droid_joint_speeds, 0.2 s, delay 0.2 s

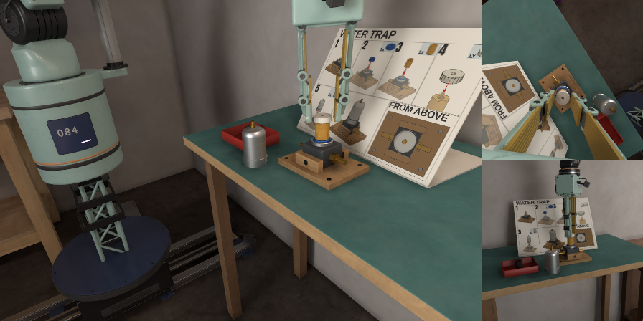R joints -30 49 85 0 47 -107, 800 443 137, 0 0 -100, -68 -74 0, 44. Torso joints 162. Camera 1244 -16 330, -78 45 -43, 53 84 -9

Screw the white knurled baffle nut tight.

[0.00, 0.00, 0.00, -0.01, 0.00, -1.50, 0.75, 0.000]
